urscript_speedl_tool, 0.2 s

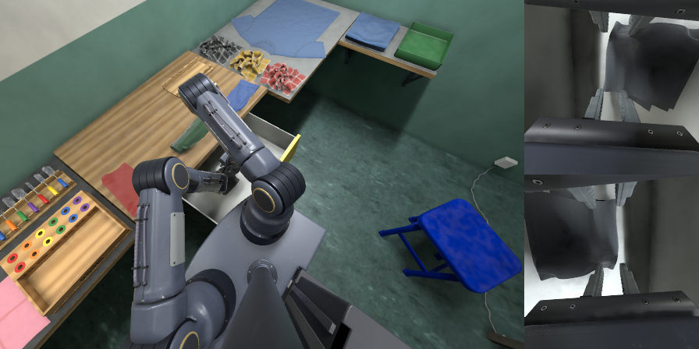R -200 863 424, -47 86 21, -71 -51 48, 26. L -257 861 339, -37 86 36, 71 51 -49, 26. Base. Head -55 66. Camera 1533, 0 91 40, 100 0 0

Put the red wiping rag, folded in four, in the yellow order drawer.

speedl(in_tool([0.006, 0.010, -0.128, 0.19, 0.00, 0.02]), a=5) # right
rq_move(195) # right
speedl(in_tool([0.008, -0.007, -0.125, -0.19, 0.01, -0.02]), a=5) # left
rq_move(196) # left
set_base([0.000, 0.000, 0.00])
set_head([0.00, 0.00])
